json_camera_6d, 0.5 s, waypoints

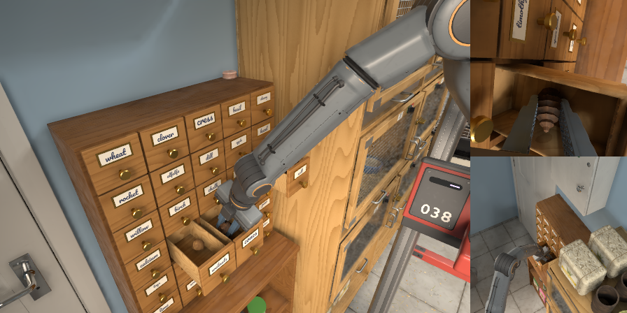R -30 214 781, -27 64 72, 65 67 -35, 30. Camera 1579, -6 -87 -48
{"arm": {"position": [-0.030, 0.214, 0.781], "rotation": [0.712, -0.377, 0.593, 0.650, 0.673, -0.353], "gripper": 0.030}}

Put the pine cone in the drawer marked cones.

{"arm": {"position": [-0.030, 0.215, 0.781], "rotation": [0.711, -0.376, 0.594, 0.650, 0.673, -0.353], "gripper": 0.042}}
